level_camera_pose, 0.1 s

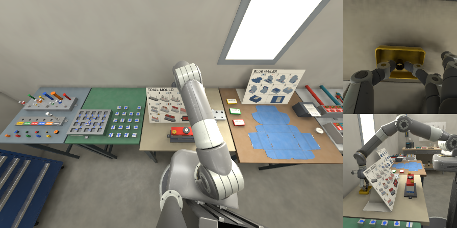R 58 823 700, 0 100 0, 100 0 0, 16, tips 0 -21 175, 30 100 175, 0 19 177, -30 95 176. Base. Camera 860, 0 85 52, 100 0 0
R514706425500600500600500500016t500500500i500500500m500500500r500500500 B500500500

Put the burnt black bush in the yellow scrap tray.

R514707425500600500600500500002t500502499m500497499
